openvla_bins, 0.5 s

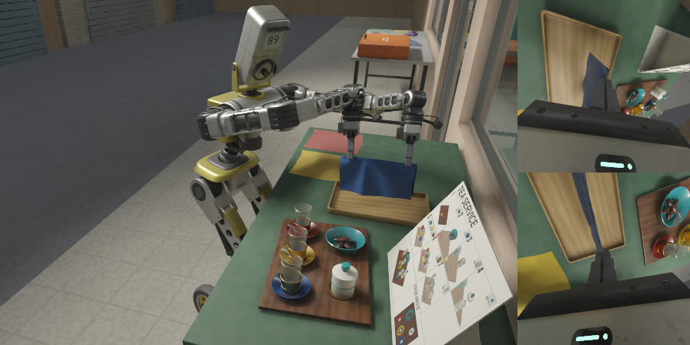R 314 -58 1391, 0 98 18, -30 17 -94, 2. L 493 -32 1342, -8 100 4, -28 1 -96, 2. Base. Camera 755, 0 -89 -45

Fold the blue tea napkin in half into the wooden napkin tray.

125 134 117 128 127 127 1 126 134 117 124 126 127 0 128 128 128
